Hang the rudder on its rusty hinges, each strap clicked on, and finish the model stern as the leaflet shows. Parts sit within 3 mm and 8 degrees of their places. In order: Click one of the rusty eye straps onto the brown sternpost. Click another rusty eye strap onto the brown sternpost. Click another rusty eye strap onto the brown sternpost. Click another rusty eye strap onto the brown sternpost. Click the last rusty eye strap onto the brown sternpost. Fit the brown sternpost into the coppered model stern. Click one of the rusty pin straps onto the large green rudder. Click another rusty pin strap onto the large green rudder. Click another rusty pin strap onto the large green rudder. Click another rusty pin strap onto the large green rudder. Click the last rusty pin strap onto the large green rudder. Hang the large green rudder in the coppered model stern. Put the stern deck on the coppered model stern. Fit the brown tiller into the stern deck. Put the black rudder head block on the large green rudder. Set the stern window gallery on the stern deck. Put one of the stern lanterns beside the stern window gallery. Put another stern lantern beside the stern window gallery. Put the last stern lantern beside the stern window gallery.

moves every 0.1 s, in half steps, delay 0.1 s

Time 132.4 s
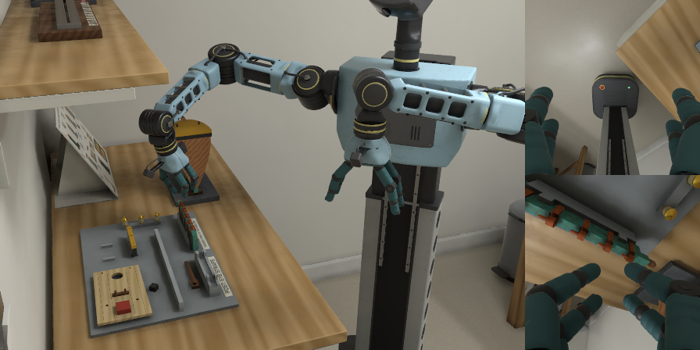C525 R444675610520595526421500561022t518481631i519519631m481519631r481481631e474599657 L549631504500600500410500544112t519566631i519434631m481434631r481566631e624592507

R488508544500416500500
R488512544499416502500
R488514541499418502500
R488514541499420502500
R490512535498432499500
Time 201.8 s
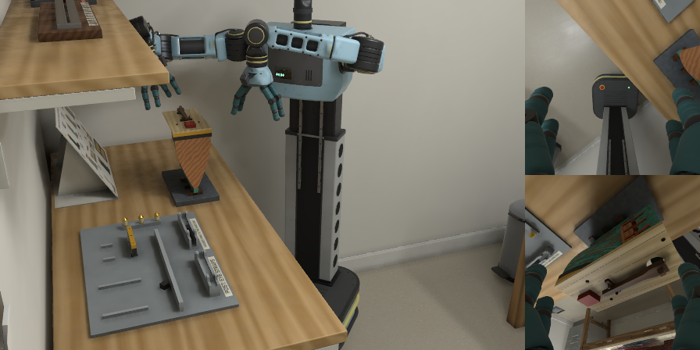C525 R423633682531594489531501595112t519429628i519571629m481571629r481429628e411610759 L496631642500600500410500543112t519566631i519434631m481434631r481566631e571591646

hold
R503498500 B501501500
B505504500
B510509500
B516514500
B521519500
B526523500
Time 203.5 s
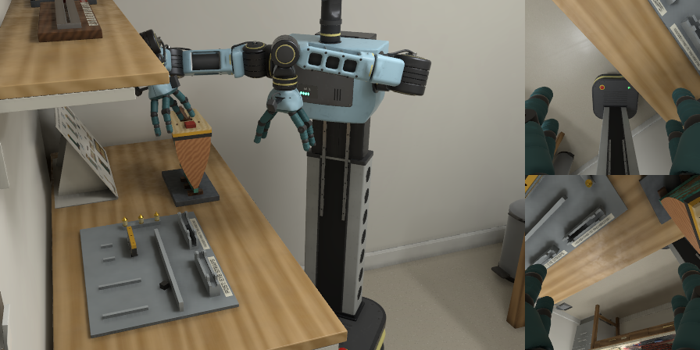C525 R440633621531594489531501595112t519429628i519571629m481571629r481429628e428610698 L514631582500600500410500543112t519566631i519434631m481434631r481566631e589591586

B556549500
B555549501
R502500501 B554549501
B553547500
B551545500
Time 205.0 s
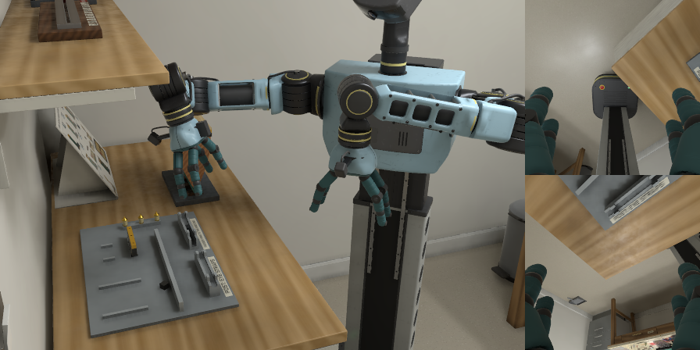C525 R467633531531594489531500595112t519429628i519571629m481571629r481429628e455610609 L540631492500600500409500542112t519566631i519434631m481434631r481566631e615591497

hold
hold
hold
R492504504500512503500t500510503i500487503m500487503r500511503
R483510502502526504500
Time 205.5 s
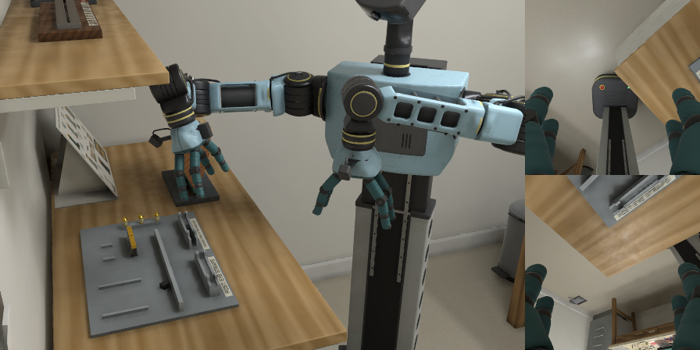C525 R468633529531594489531501595112t519429628i519571629m481571629r481429628e455610606 L541631490500600500409500542112t519566631i519434631m481434631r481566631e616591494

R469520501502544507500i500489502m500489502
R455530503504560508500t500514501i500487501m500487501r500514501
R446542504505572509500t500512500i500488500m500488500r500513500
R444552504508578509500t500511500i500489500m500489500r500512500
R449562503508580509500t500511500i500490500m500490500r500511500
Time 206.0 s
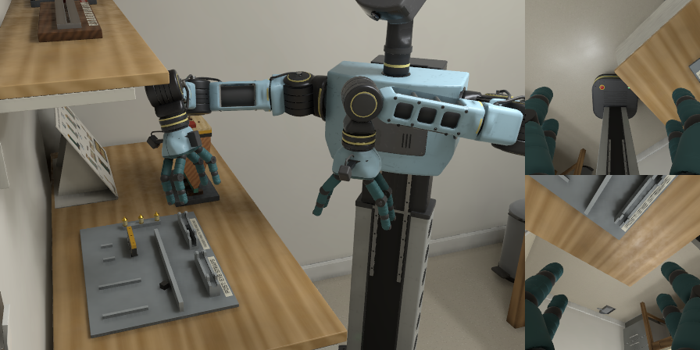C525 R460638529523596483559500581090t519447631i519553632m481553632r481446631e455610611 L541631489500600500409500542112t519566631i519434631m481434631r481566631e616591494

R455568506511582509500t500512500i500489500m500489500r500512500
R461572505511582509500t500511500i500489500m500489500r500512500
R464574507512582507500t500511500i500489500m500489500r500512500
R467574507511582506500t500512500i500489500m500489500r500512500
R468576508512582504500t500512500i500488500m500488500r500512500
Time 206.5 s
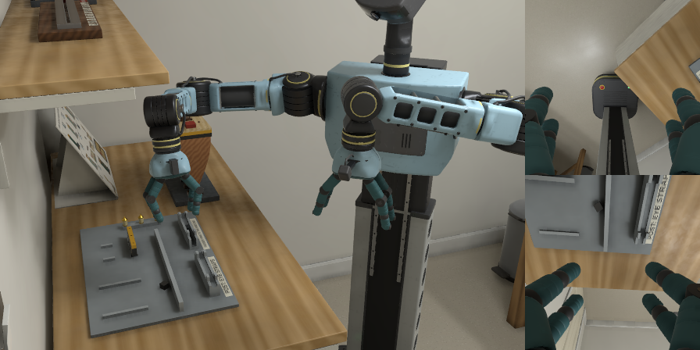C525 R450652530507598482594500534059t519463631i519538632m481538632r481462631e456612615 L541631489500600500409500542112t519566631i519434631m481434631r481566631e616591494

R468578508512582501500t500512500i500488500m500488500r500512500
R469578507513582500500t500511500i500487500m500487500r500512500
R471578508511582499500t500506500i500494500m500494500r500506500
R474578508511582499500t500504500i500494500m500493500r500506500
R474578510511582496500t500504499i500495499m500495499r500505499
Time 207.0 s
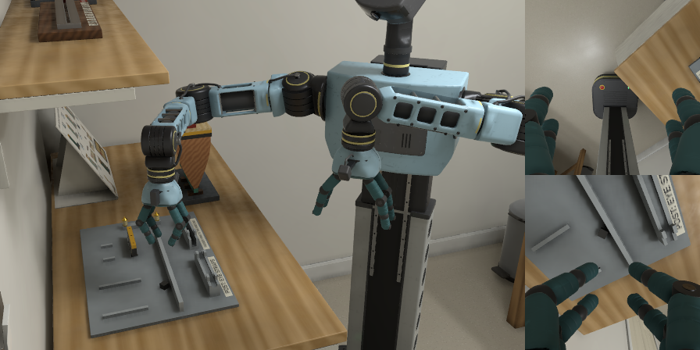C525 R442669531498600490597500475026t519480631i519522632m481522632r481478631e456616612 L541631490500600500409500542112t519566631i519434631m481434631r481566631e616591494

R476578512511580496500t500507498i500489497m500489497r500510497
R476576512509578495500t500500499i500498500m500499500r500501500e504520472
R480570510508572493500t500498500i500501500m500501500e504518475
R484556511505558494500
R489540507504542495500
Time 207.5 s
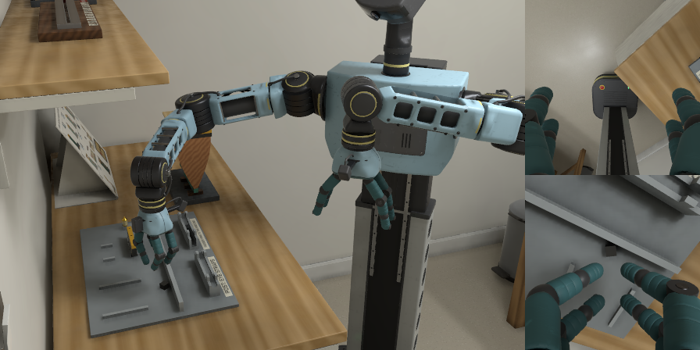C525 R436685534500600500567500426018t519483630i519517631m481517631r481483630e456620608 L541631490500600500409500542112t519566631i519434631m481434631r481566631e616591494

R496522505501524498500
R500510503
hold
hold
hold
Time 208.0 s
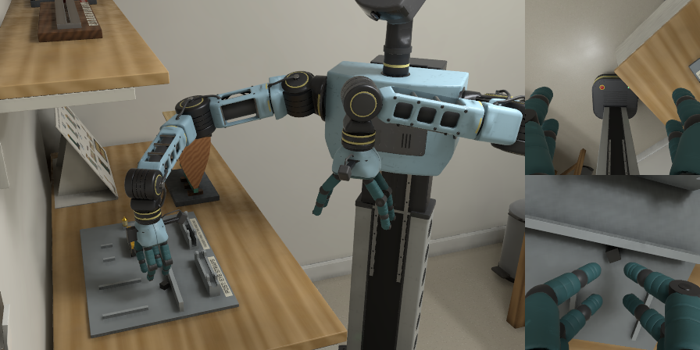C525 R435691534502600501552500414021t519481631i519519631m481519631r481481631e457622606 L541631490500600500409500542112t519566631i519434631m481434631r481566631e616591494

R504512501
R506528499
R506540499
R504544498
R503542500
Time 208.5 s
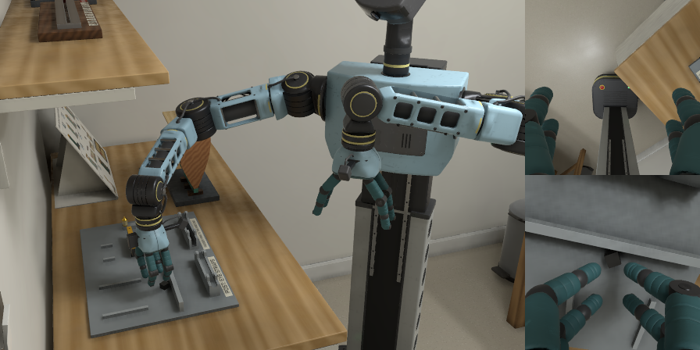C525 R435696534502600501552500414021t519481631i519519631m481519631r481481631e457623605 L541631490500600500409500542112t519566631i519434631m481434631r481566631e616591494

R503536500
R503524502
R503512502
hold
hold
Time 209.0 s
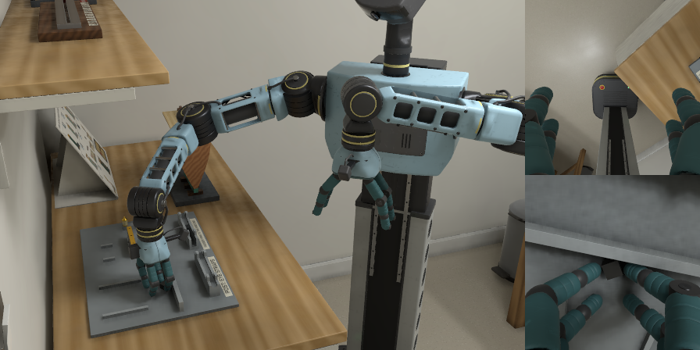C525 R435702534502600501552500414021t519481631i519519631m481519631r481481631e458626604 L541631490500600500409500542112t519566631i519434631m481434631r481566631e616591494

hold
Rt500504501i500495500m500495500r500505500
hold
Rt500504500r500505500
Rt500506500i500495500m500495500r500505500
Rt500501500i500501500m500495500r500505500
Ri500500499r500505500
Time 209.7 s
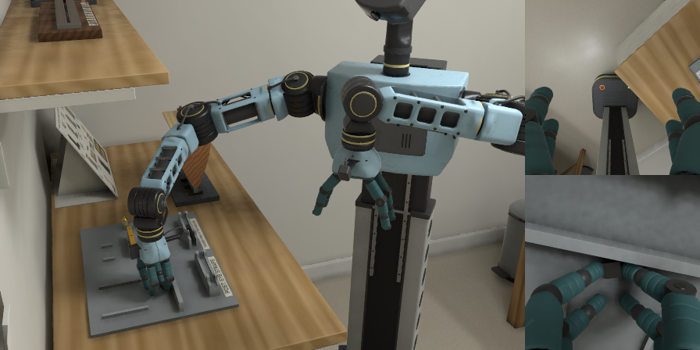C525 R435702534501600501552500415014t519485631i519515631m481514631r481486631e458626604 L541631490500600500409500542112t519566631i519434631m481434631r481566631e616591494

Ri500500499m500495500r500505500
Rm500495500r500505500
Rm500495500r500505500
Rt500503499m500499499r500501499
Rt500511496i500487495m500488494r500512493
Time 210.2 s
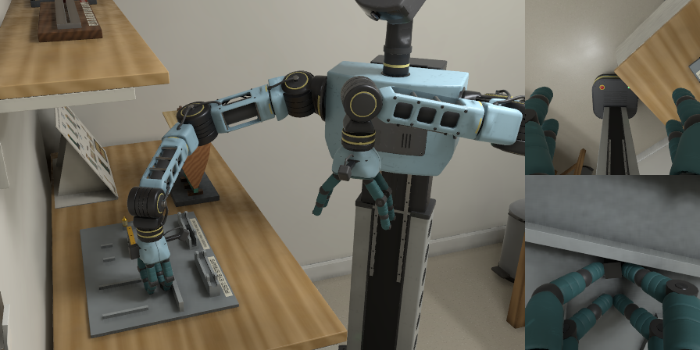C525 R435702534501600501552500414015t519485632i519516631m481508631r481493631e458626604 L541631490500600500409500542112t519566631i519434631m481434631r481566631e616591494

Rt500518492i500475488m500477486r500523485
Rt500521489i500467482m500471480r500530480
Ri500468482
R502492501
R502480501
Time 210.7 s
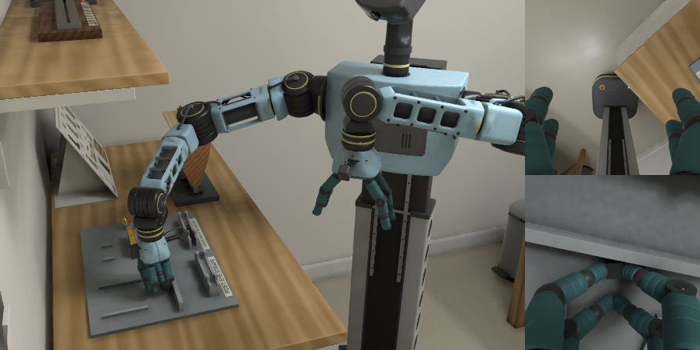C525 R435702534501600501552500415010t519489630i519515631m481505630r481496630e458626604 L541631490500600500409500542112t519566631i519434631m481434631r481566631e616591494

R503462502i500468481
R502444504502498501500
R502430520502484501500
R500422546500462500500
R499416573500442500500
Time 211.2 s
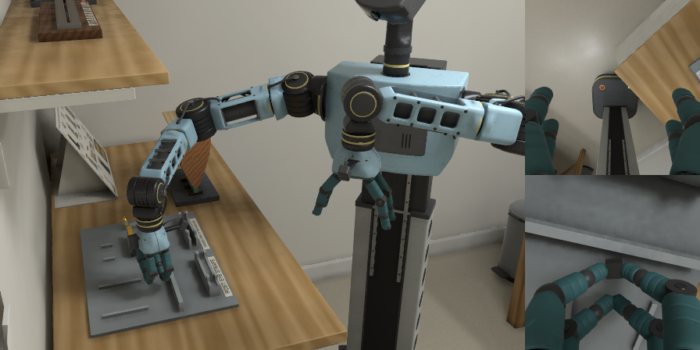C525 R435694535501600501554500416009t519489630i519515630m481505630r481496630e457623606 L541631489500600500409500542112t519566631i519434631m481434631r481566631e616591494

R497414592501428498500
R495412600501422498500
R495414605503418500500
R492416608503418500500
R491416609503418500500
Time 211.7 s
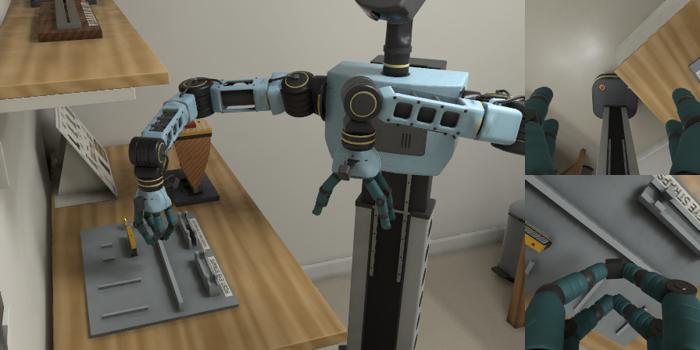C525 R434677552500600501587500451009t519489630i519515630m481505630r481496630e457613625 L541631490500600500409500542112t519566631i519434631m481434631r481566631e616591494

R488418610501418498500
R486418609501418498500
R484420612501418498500
R482420611503418500500e546468571
R480420611503418500500e545478563
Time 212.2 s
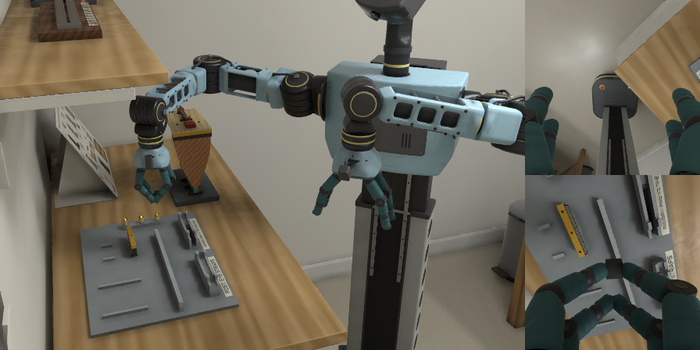C525 R431660575499600501600501507009t519489630i519515630m481505630r481496630e465602644 L541631490500600500409500542112t519566631i519434631m481434631r481566631e616591494

R478422610503418500500e546486558
R477424611501418498500
R476426613501418498500
R474430612501420498500
R474438609502424501500
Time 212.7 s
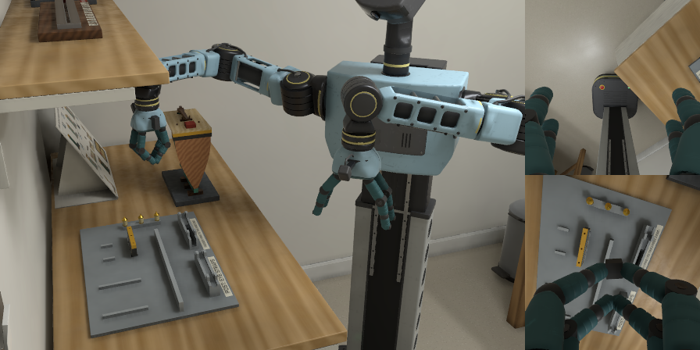C525 R426644597499600500579501562009t519489630i519515630m481505630r481496630e475598656 L541631490500600500409500542112t519566631i519434631m481434631r481566631e616591494

R473450596502434501500
R479464575502448501500
R486478550502466501500
R495488526
hold
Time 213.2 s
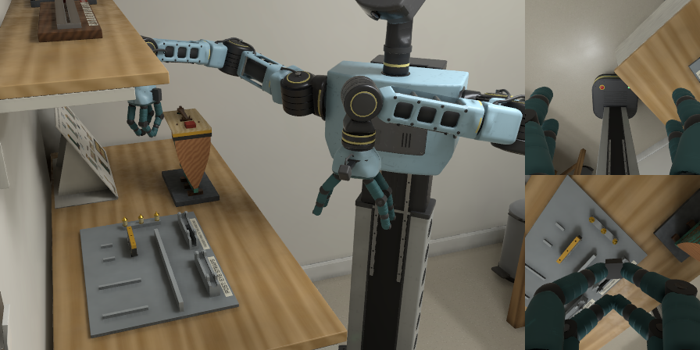C525 R421635616498600500545501589009t519489630i519515630m481505630r481496630e481596662 L541631490500600500409500542112t519566631i519434631m481434631r481566631e616591494

hold
hold
Rt500518491i500467480
B494500500
B482500500
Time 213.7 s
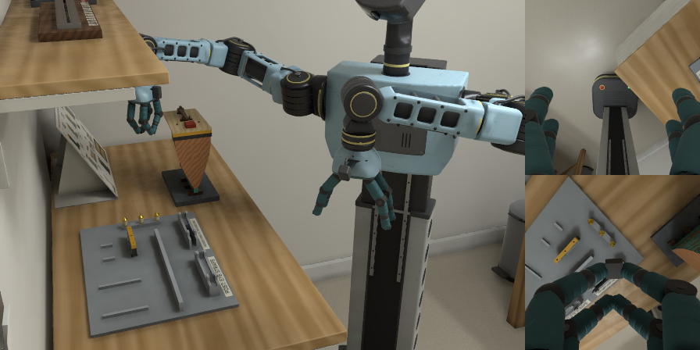C525 R421634617498600500542501591009t519489630i519515630m481505630r481496630e482596662 L541631490500600500409500542112t519566631i519434631m481434631r481566631e616591494

B469500500
B458500500
B448499501
B440499501
B436499501
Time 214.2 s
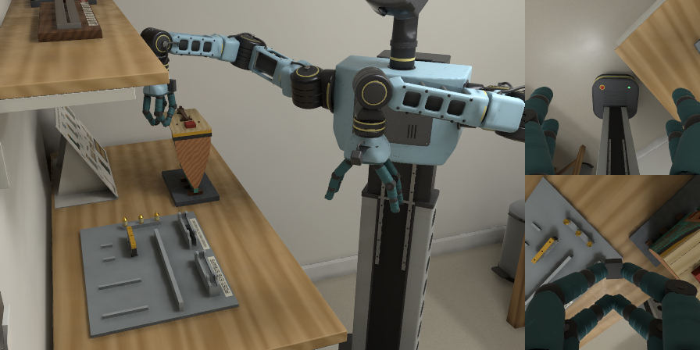C525 R430634636498600500542501591009t519489630i519515630m481505630r481496630e490596678 L550631509500600500409500542112t519566631i519434631m481434631r481566631e624591510

B435499500
B436498500
B440499500
B448499500
B457499500
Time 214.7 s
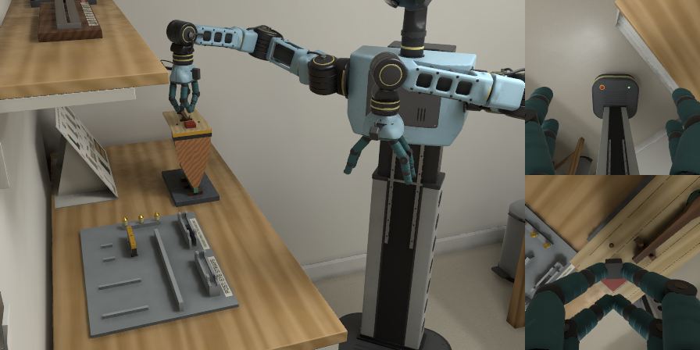C525 R442634663498600500542501591009t519489630i519515630m481505630r481496630e502596708 L562631536500600500409500542112t519566631i519434631m481434631r481566631e637591541

B468499501
R499500494501498498500 B480500501
hold
hold
hold
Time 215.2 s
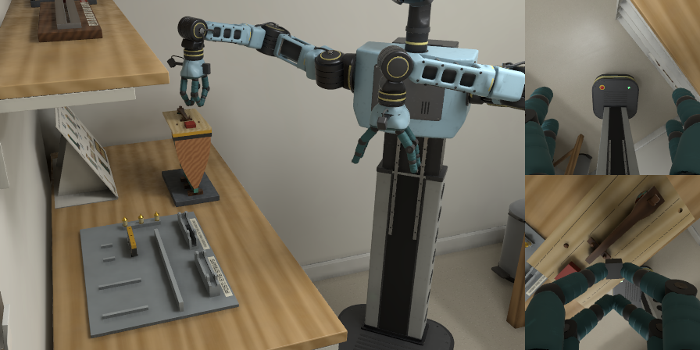C525 R448634677498600500541501591009t519489630i519515630m481505630r481496630e508596721 L569630550500600500409500542112t519566631i519434631m481434631r481566631e644591554

hold
R504498505
hold
hold
hold
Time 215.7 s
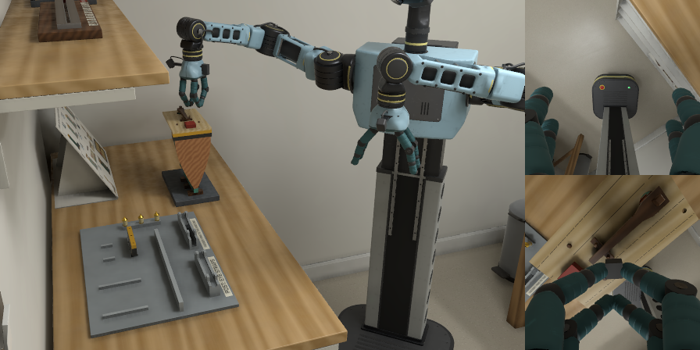C525 R447634677499600500541500591009t519489630i519515630m481505630r481496630e508596721 L568631550500600500409500542112t519566631i519434631m481434631r481566631e643591554

hold
hold
hold
hold
R502496520500494500500e508490503
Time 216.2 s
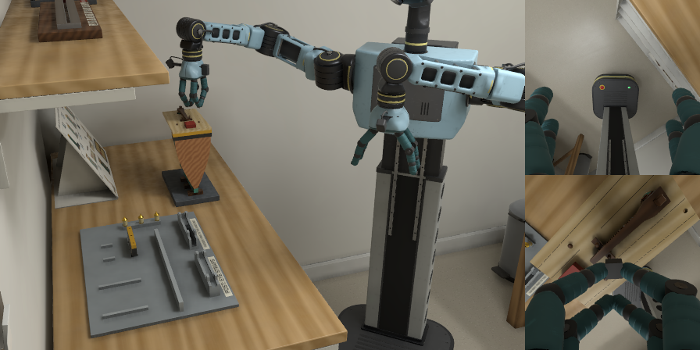C525 R447634676499600501541500591009t519489630i519515630m481505630r481496630e508596721 L568631549500600500409500542112t519566631i519434631m481434631r481566631e643591554

R497492536500486500500e517480508
R490488555500474500500
R484486563500464500500
R476490570502458501500
R470496571502454501500t500517492i500467479
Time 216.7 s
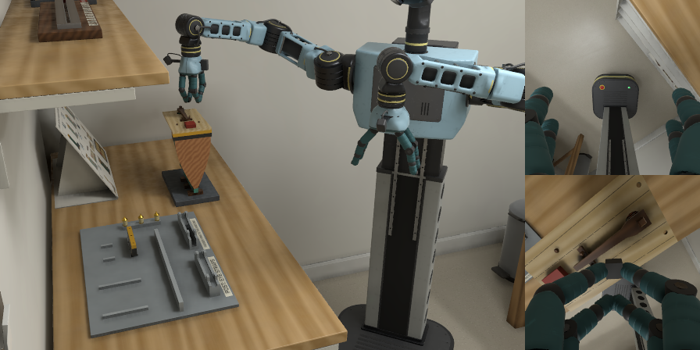C525 R446633683499600500530500596009t519489630i519515630m481505630r481496630e511594722 L568631549500600500409500542112t519566631i519434631m481434631r481566631e643591554

R468502567502454501500
R471508561500458500500
R475510549500466500500
R483508535502476501500
R491504521500486503500
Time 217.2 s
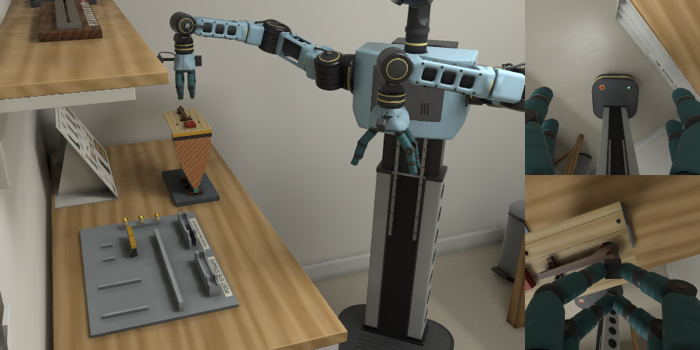C525 R439634697499600499497501600009t519488631i519514630m481505630r481496630e510594722 L568631549500600500409500542112t519566631i519434631m481434631r481566631e643592554

hold
hold
hold
hold
R503500500500496500500
R503502500500492500500
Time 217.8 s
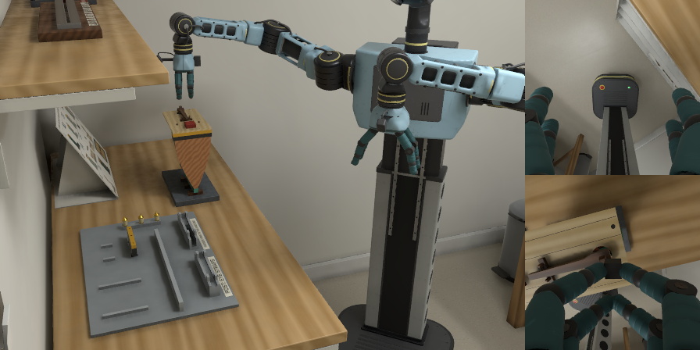C525 R438634699498600500493500600009t519488631i519514630m481505630r481496630e510594722 L568631549500600500409500542112t519566631i519434631m481434631r481566631e643591554

R504502498500490500500
R504502498498488499500
R505502496497488500500
R504504498497486500500
R504504498497486500500
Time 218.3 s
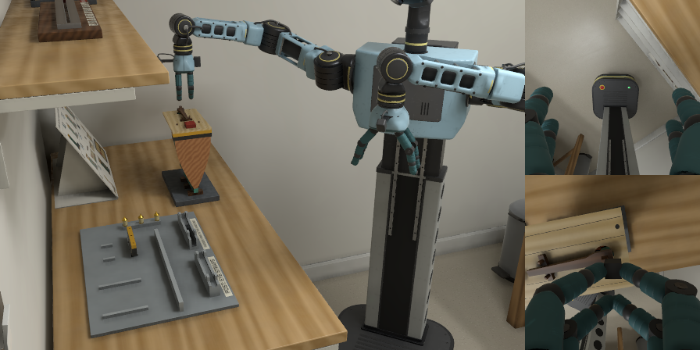C525 R438635699499600499486501599009t519488631i519514630m481505630r481496630e510595722 L568631549500600500409500542112t519566631i519434631m481434631r481566631e643591554

R504502498498486499500
R504502498498488499500
R504502498500488500500
R504504498499488502500
R504504498499488502500
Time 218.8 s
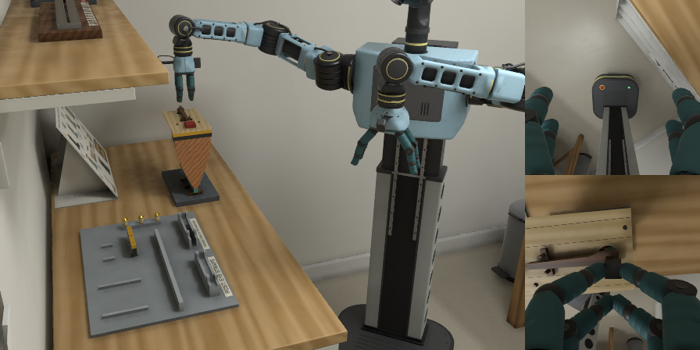C525 R438636698499600497477502597009t519488631i519514630m481505630r481496630e510595723 L568631549500600500409500542112t519566631i519434631m481434631r481566631e643591554

R506504499498488499500
R506504499498488499500
R504508498
R503510500
hold
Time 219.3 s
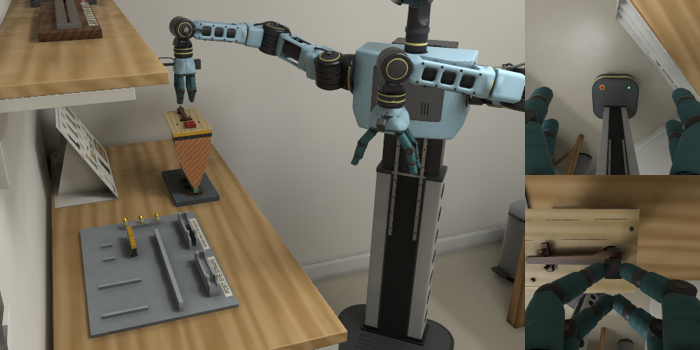C525 R438637697500600497469503595009t519488631i519514630m481505630r481496630e510595723 L568631549500600500409500542112t519566631i519434631m481434631r481566631e643591554

hold
hold
hold
R504504501
R504508501
R504512501
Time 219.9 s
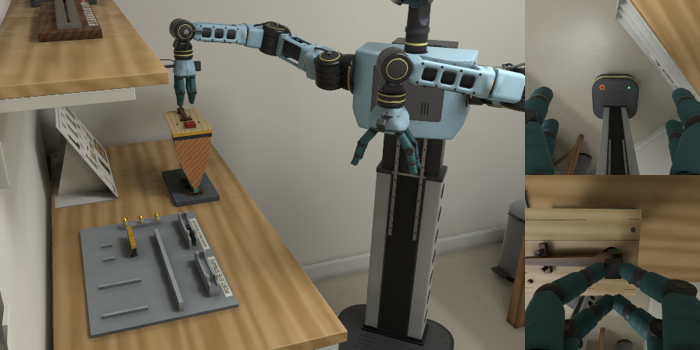C525 R438639697500600496468503595009t519488631i519514630m481505630r481496630e511596723 L568631549500600500409500542112t519566631i519434631m481434631r481566631e643591554

R504512501
R504512501
R503508500
R503506500
hold
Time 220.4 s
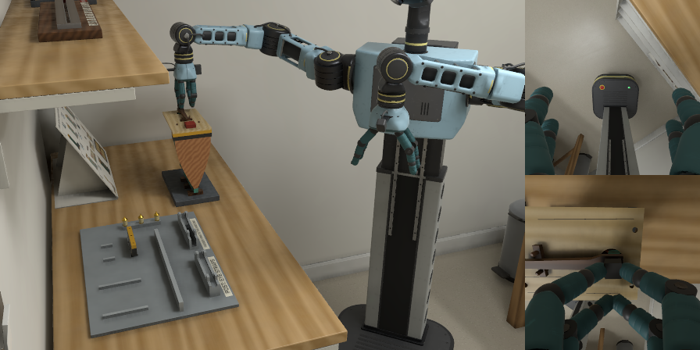C525 R438641697500600496468503595009t519488631i519514630m481505630r481496630e511596723 L568631549500600500409500542112t519566631i519434631m481434631r481566631e643591554

hold
hold
Rt500515494i501475487m500478487r500522487
Rt500505498i500491496m500492496r500508496
Rt500499500i500501500m500501500r500499500
Rt500497500i500503500m500503500r500497500
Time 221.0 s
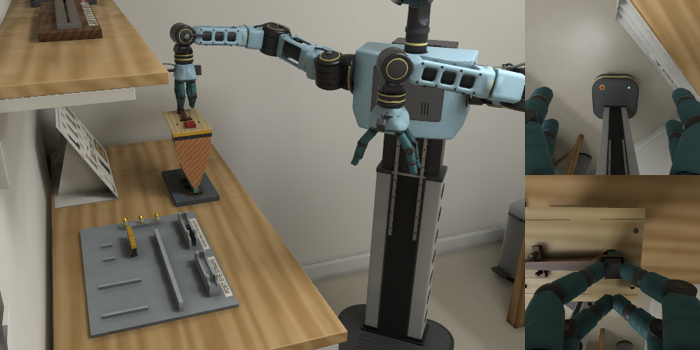C525 R438642697500600496468503595010t519488631i519514630m481506630r481495630e511596723 L568631549500600500409500542112t519566631i519434631m481434631r481566631e643591554

Rt500495500i500505500m500505500r500495500
Rt500490499i500511500m500513500r500486500
Rt500492500i500510501m500513501
Rt500496500i500505501r500489501
R504494501i500499501
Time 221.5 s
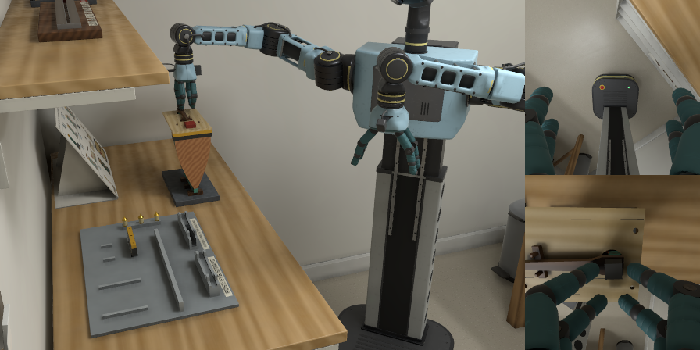C525 R438642697500600496468503595029t519478630i519523630m481516631r481484630e511596723 L568631549500600500409500542112t519566631i519434631m481434631r481566631e643591554

R504484501m500503500e494508498
R503472500r500498500e495502496
R503460492500496500500e491498493
R508454481500488500500
R512458459500478500500
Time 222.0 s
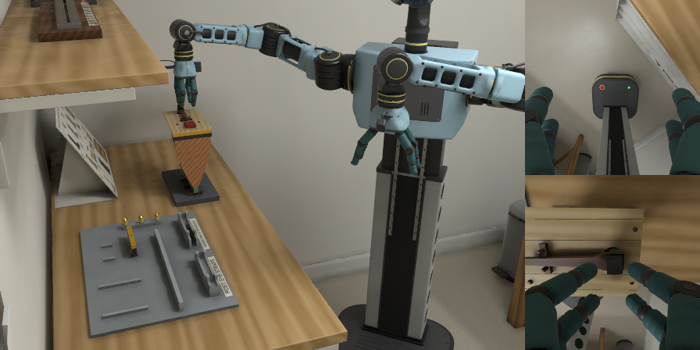C525 R438638697500600496468503595028t519478631i519523631m481522631r481478631e510596723 L568631549500600500409500542112t519566631i519434631m481434631r481566631e643591554

R516466437500470500500e485484483
R515478425500466500500e479484478
R513488424500466500500e479486478
R509494439500472500500
R509498456500478500500
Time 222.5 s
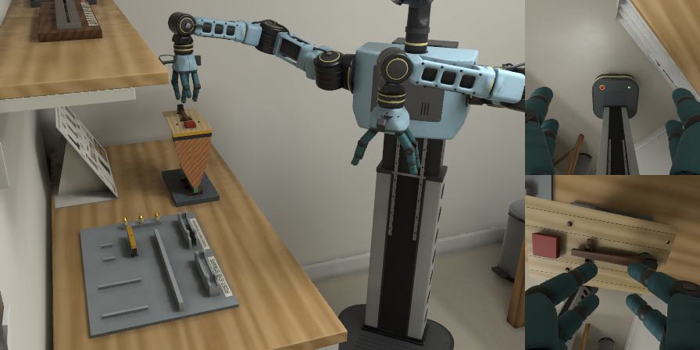C525 R440632685500600497450503586028t519478631i519522631m481522631r481478631e507594720 L568631549500600500409500542112t519566631i519434631m481434631r481566631e643591554

R507500478
R506500489
hold
hold
hold
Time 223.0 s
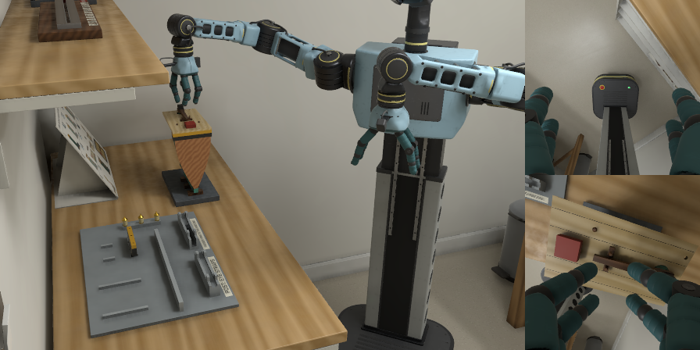C525 R441632679501600497441503581028t519478631i519522631m481522631r481478631e505593718 L568631549500600500409500542112t519566631i519434631m481434631r481566631e644591554

hold
B502500499
B509501495
B519503490
R501498496 B530505485
B538506481
